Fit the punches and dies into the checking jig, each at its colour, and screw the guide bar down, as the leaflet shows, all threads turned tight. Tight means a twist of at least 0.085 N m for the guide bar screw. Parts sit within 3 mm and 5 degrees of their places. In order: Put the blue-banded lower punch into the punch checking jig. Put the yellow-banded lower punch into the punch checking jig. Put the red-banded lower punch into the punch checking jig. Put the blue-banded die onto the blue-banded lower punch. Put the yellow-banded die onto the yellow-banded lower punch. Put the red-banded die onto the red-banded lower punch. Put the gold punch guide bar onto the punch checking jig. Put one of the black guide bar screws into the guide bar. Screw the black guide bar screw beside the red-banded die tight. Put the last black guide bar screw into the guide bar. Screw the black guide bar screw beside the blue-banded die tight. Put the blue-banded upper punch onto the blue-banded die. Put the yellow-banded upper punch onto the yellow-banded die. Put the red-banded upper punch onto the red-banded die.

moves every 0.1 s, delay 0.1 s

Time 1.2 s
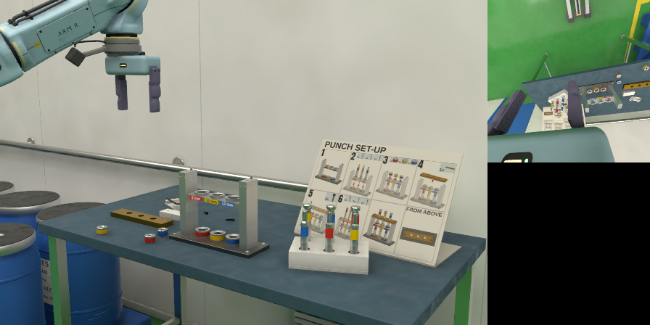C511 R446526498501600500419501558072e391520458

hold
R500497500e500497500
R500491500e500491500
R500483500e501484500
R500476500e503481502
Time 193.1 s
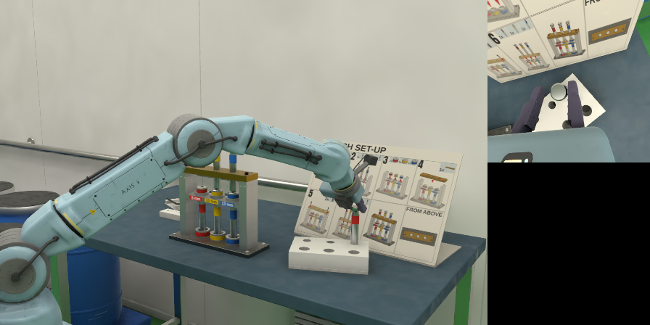C511 R575595573549571551573500431039e476543516

hold
R500500500500500500462
hold
hold
hold
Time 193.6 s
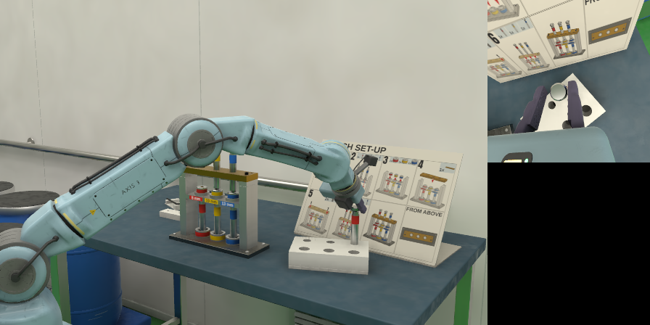C511 R575595573549571551573500431030e476543516

hold
hold
hold
hold
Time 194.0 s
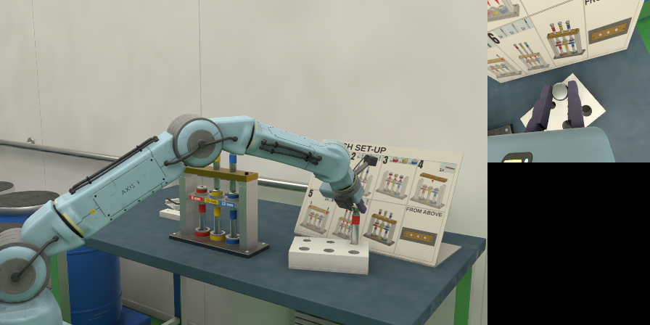C511 R575595573549571551573500431024e476543516

R500489500
R500477500
R500464500
R498459500500499500500
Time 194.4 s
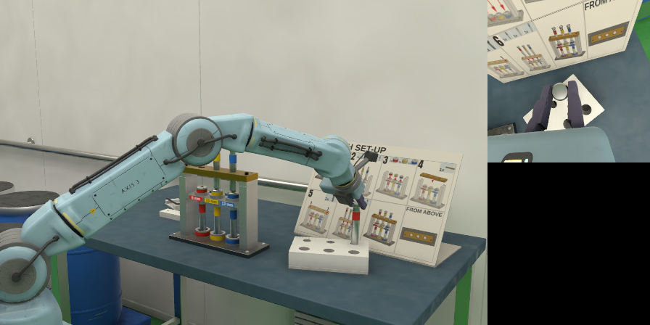C511 R575589573548571551573500431024e475542517

R487459501500497500500
R475464501500495500500
R464470501501494500500
R457475500501493500500
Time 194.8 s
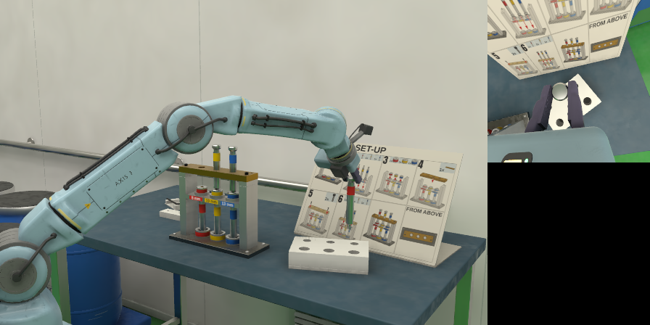C511 R569575573546571553576500434024e470535516

R452479499500493500500e466461482
R448480500500493500500e464463482
R446481501500493500500e462467484
R447483501500494501500e462471486
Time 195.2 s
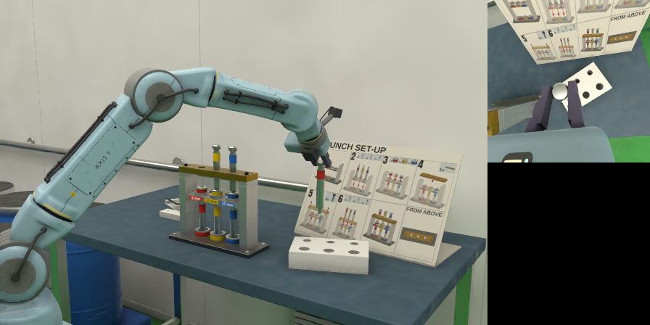C511 R549565573541570558582500442024e455518509

R447483502500494501500e463475487
R447482504500493500500
R447483506500493500500
R448483509500493501500
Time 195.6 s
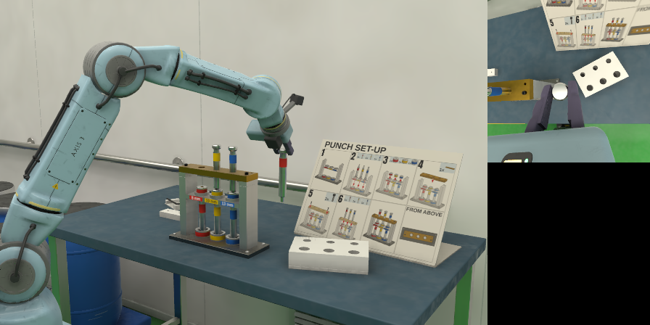C511 R526558574535571562587500451024e438507502

R450482512500493501500
R450481516500494500500
R453482522500494500500
R455482527500493500500
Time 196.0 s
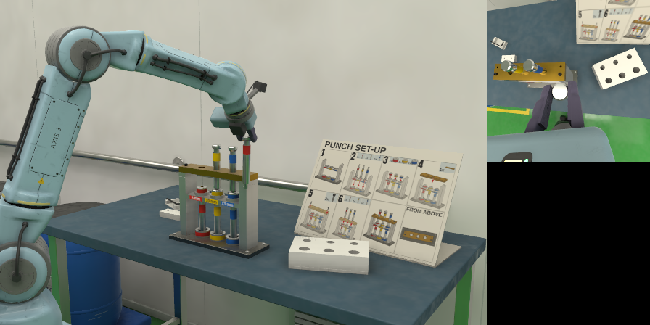C511 R504550578529571565591500459024e423500499

R459483531500493500500
R462484535500494500500
R467487539500493501500
R472491540500493501500
